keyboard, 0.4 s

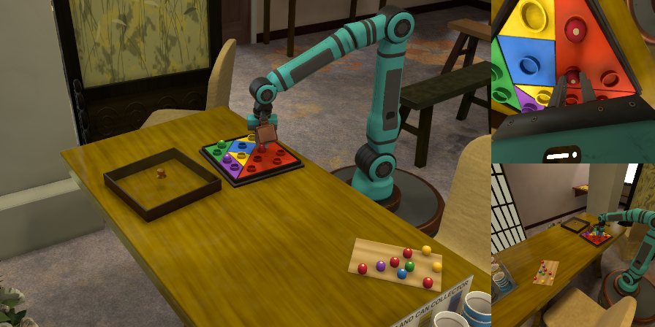R 59 988 1797, 0 100 0, 100 0 4, 25. Base. Camera 1041, 0 51 86, 100 0 0

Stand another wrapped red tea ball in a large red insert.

> f1 z15
